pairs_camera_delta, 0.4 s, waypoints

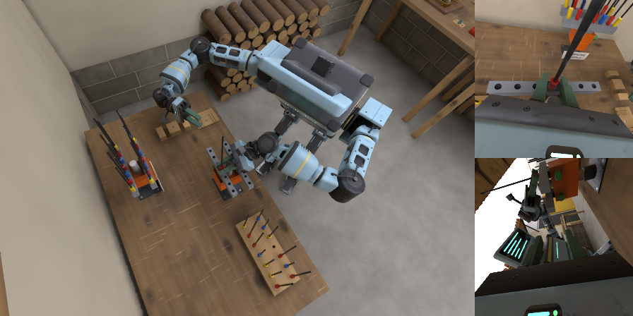R -169 -160 1134, 82 53 -22, -6 46 88, 44. L -62 39 996, -82 45 35, -29 -86 42, 24. Base. Camera 1876, 7 -46 -88

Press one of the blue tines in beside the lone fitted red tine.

R: position x=+0 y=+0 z=+0 | L: position x=+15 y=-8 z=-7 rotation rx=+0.1 ry=+0.1 rz=+0.0 grip=-1
